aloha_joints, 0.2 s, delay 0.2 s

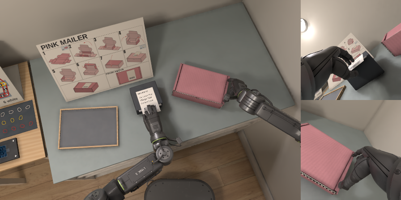R joints 60 40 -81 91 32 -57 85, 597 -150 878, 6 24 -97, 96 -26 0, 60, tips 13 -9 102, 13 89 104, 5 37 62, -9 33 56, -18 33 50. L joints 11 34 -54 110 -54 -73 90, 500 178 880, 68 22 -70, -67 -22 -71, 26, tips 13 -20 105, 20 -59 105, 5 -58 105, -8 -33 56, -18 -33 50. Torso joints 771. Base. Camera 236 188 1888, 30 0 -95, 0 -100 0
[0.193, 0.591, -0.947, 1.916, -0.943, -1.279, 1.570, 0.32, 0.013, -0.020, 0.105, 0.020, -0.059, 0.105, 0.005, -0.058, 0.105, -0.008, -0.033, 0.056, -0.018, -0.033, 0.050, 1.040, 0.697, -1.408, 1.589, 0.566, -0.990, 1.477, 0.74, 0.013, -0.009, 0.102, 0.013, 0.089, 0.104, 0.005, 0.037, 0.062, -0.009, 0.033, 0.056, -0.018, 0.033, 0.050, 0.771, 0.000, 0.000, 0.000]

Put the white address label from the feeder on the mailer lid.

[0.192, 0.586, -0.940, 1.911, -0.942, -1.272, 1.566, 0.18, 0.013, -0.027, 0.105, 0.020, -0.055, 0.106, 0.005, -0.053, 0.105, -0.008, -0.033, 0.056, -0.018, -0.032, 0.050, 1.028, 0.684, -1.417, 1.558, 0.573, -0.973, 1.468, 0.55, 0.009, -0.006, 0.103, 0.012, 0.075, 0.107, 0.005, 0.037, 0.063, -0.008, 0.034, 0.056, -0.018, 0.032, 0.050, 0.770, 0.000, 0.000, 0.000]
